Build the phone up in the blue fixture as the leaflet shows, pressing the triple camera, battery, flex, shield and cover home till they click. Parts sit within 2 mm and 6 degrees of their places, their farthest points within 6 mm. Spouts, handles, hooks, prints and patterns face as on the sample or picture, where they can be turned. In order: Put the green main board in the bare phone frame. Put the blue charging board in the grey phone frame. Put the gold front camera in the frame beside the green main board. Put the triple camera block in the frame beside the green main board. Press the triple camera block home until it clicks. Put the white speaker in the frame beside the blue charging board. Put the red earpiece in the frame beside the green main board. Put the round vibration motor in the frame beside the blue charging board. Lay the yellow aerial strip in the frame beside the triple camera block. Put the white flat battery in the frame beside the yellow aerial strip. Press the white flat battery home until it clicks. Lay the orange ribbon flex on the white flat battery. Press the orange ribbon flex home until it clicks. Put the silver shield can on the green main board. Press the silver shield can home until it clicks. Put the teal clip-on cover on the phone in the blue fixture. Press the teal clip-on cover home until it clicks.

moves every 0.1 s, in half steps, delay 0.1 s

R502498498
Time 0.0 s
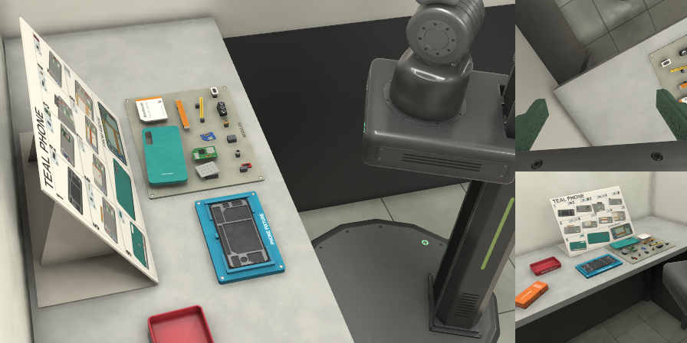C545 R506703608500600500486500401110e567594560

R501498494500498500500
R503500488500496500500
R505500467500492500500
R506498441500488500500
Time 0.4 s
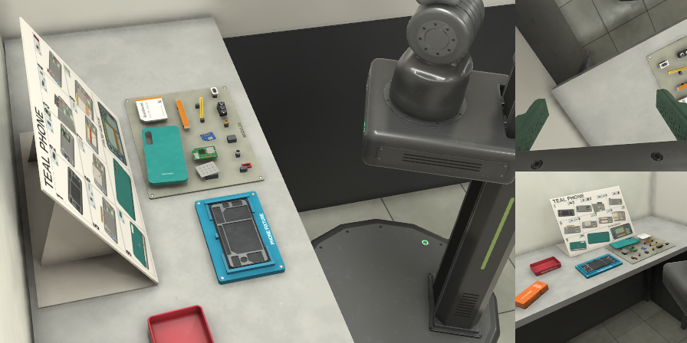C545 R506703606500600500488500401110e567594559

R507498417500486500500
R510500400500484500500
R511500394500484500500
R511500394500484500500
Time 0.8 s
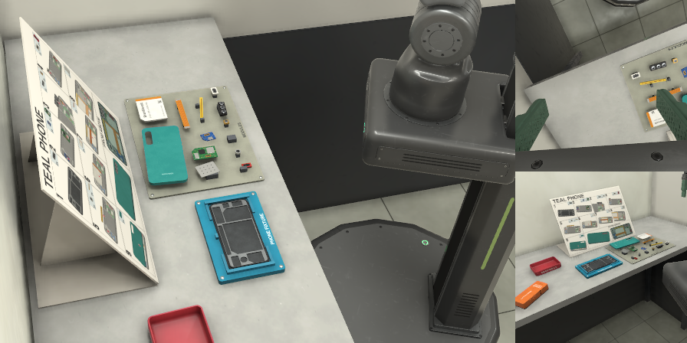C545 R508703585500600501501501400110e575591550

R509500394498484500500
R509500393498486500500
R509498393498486500500
R509498394498484500500
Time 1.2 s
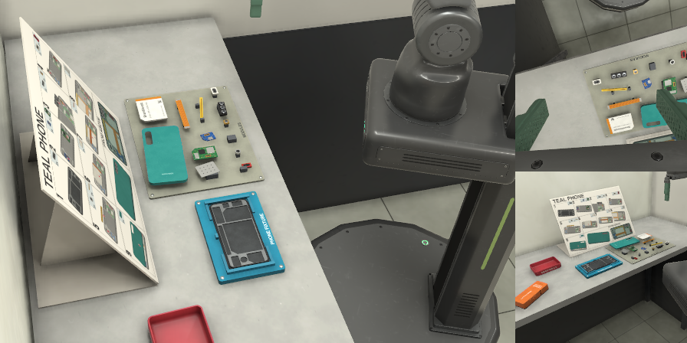C545 R510703561500600501513501401110e582589544

R508500403498484500500
R507500413498484500500
R506500437498488500500
R502500464498492500500
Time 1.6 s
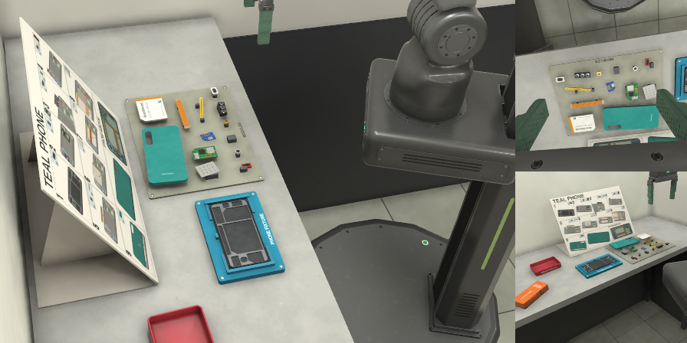C545 R511703543500600500524500403110e585589541

R501500486498494500500
R500500496
R500500500500500500500
hold
R502498500500500500460
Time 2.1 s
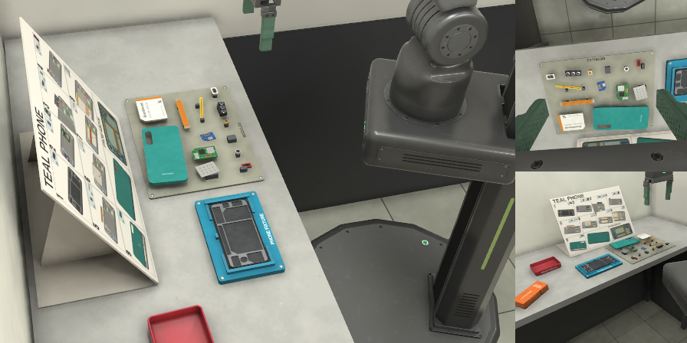C545 R511703541500600500526500403110e585589541

R500500500500500500460
R498504498500500500460
R491514493
R482526486500500500460
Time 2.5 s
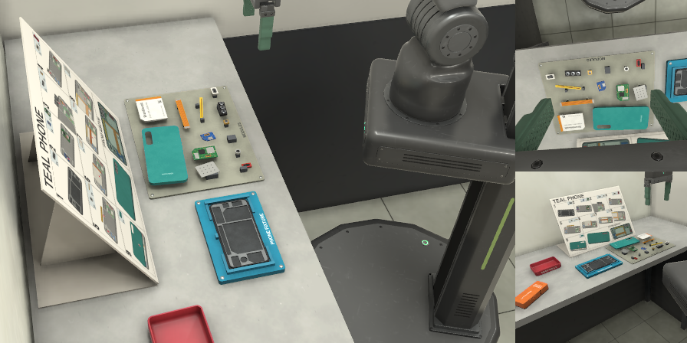C545 R511704540500600500526500403077e584589541

R476540480500500500460
R471552477
R469560477
R467562477
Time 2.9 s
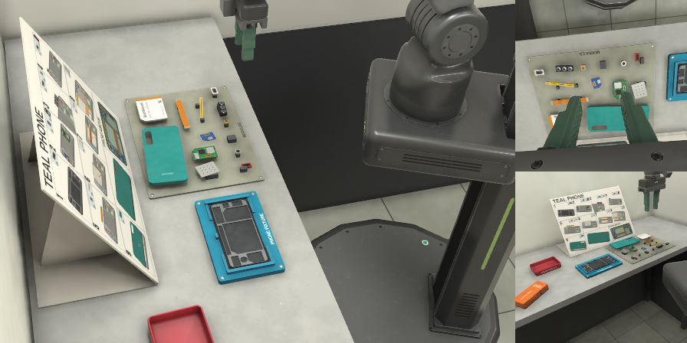C545 R504715535500600500526500403037e570592536

R469562475
R469562475
R469560475
R469560475
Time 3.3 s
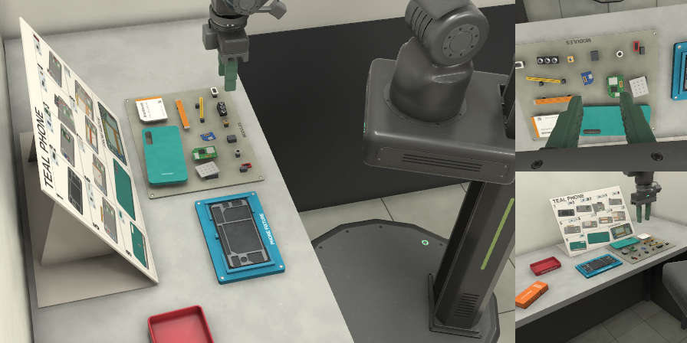C545 R497729529500600500526500403037e554598530

R469562477
R469562477
R471560477
R474560479
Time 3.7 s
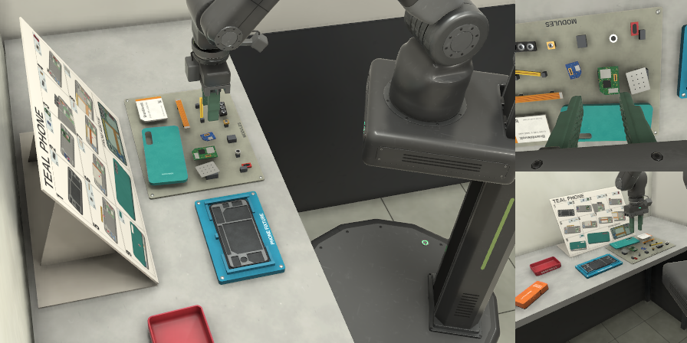C545 R490743524501600500526500403037e540607524

R478560482
R487560489
R495552494
R500540500
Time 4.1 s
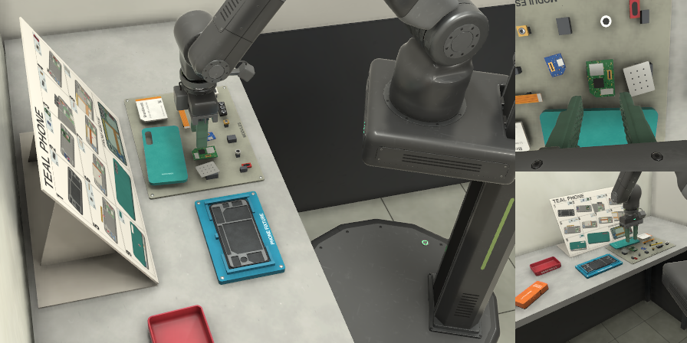C545 R486757521501600500526500404037e530616519

R502526502
R502514502
hold
hold
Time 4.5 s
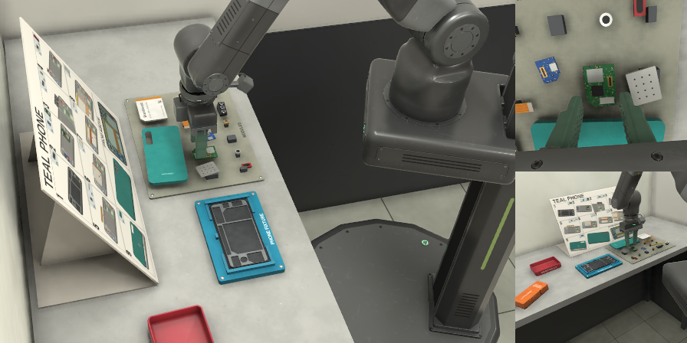C545 R486761521500600500526500404037e527619518

hold
R502500502
hold
R502504502
R502508500
R502510500
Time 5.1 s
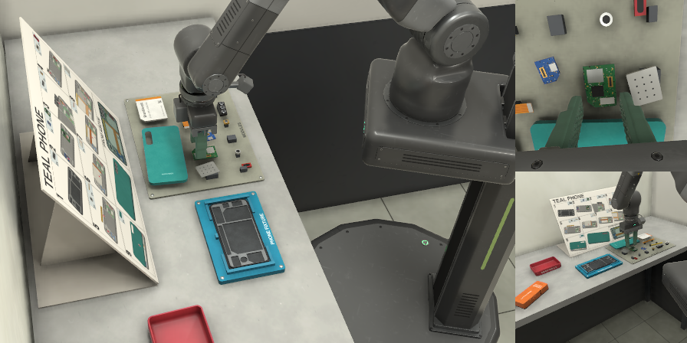C545 R486762521500600500526500404037e526620518

R502510502
R502508502
R502506502
R502504500
